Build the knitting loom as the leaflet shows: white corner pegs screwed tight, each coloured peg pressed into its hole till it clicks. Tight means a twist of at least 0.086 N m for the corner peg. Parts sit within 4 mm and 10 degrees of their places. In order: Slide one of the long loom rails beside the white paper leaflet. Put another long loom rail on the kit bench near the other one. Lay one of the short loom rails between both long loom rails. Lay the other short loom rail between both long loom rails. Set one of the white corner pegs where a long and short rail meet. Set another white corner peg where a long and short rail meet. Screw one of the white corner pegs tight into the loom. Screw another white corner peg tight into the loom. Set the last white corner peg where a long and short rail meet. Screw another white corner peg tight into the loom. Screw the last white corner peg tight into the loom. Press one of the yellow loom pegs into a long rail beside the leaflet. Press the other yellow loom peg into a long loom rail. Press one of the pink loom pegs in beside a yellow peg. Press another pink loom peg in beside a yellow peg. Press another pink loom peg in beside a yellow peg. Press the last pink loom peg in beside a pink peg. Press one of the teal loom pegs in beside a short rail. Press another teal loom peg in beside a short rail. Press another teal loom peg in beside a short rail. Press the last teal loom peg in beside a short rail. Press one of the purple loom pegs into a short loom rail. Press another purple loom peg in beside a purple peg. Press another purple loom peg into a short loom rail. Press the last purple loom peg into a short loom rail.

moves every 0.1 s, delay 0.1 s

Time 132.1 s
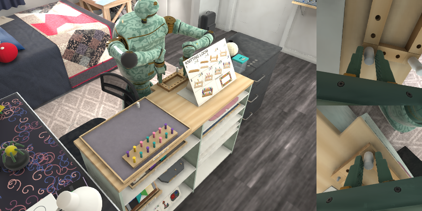C542 R492756594500600500463500593024e451679539 L541756609500600500424500565024e584713666

R500501500500446500500 L500501501500446500500
R500502500499446499500 L500500501500446500500
R499502500499446499500e498518497 L499500500500446500500
R499501500499446499500 L499501500500446500500
R500501500500446500500 L499501501500446500500
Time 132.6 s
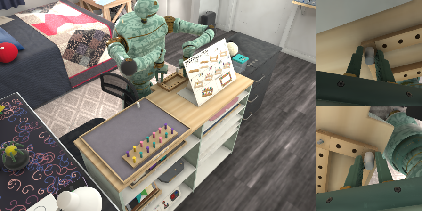C542 R492756594500600500401500516024e450689536 L541756609500600500405500468024e585703666

R500501500500446500500 L500501501500446500500
R500501500500446499500 L500501500500446500500
R499501500499446499500e499517499 L500501500500446500500
R499501501499447499500 L500501500500446500500
R500502501500447500500 L500501501501446500500
